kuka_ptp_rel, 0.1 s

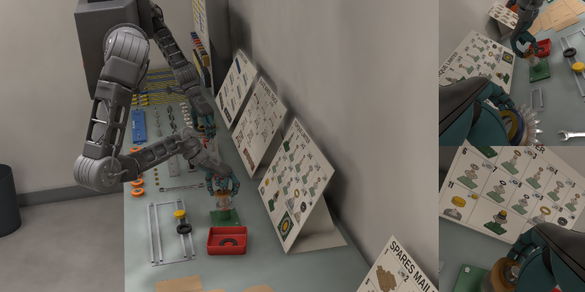R joints -28 25 -38 123 -34 -71 69, 274 -141 113, 0 0 -100, 95 -31 0, 51, tips 15 13 125, 24 80 125, 6 80 125, -10 43 56. L joints 62 77 -115 136 30 -25 18, 261 178 198, 1 0 -100, -43 90 -1, 82, tips 15 2 125, 23 -94 125, 6 -96 126, -10 -43 56. Torso joints 613. Camera 85 -1766 1024, 11 90 -41, 98 -16 -9

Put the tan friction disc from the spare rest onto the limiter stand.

R: PTP_REL {A1 0.86, A2 3.13, A3 -0.55, A4 0.43, A5 3.22, A6 3.27, A7 -3.35}
R: GRIP(36.1)
L: PTP_REL {A1 0.09, A2 0.15, A3 -0.07, A4 0.02, A5 0.18, A6 0.04, A7 -0.23}
L: GRIP(66.9)
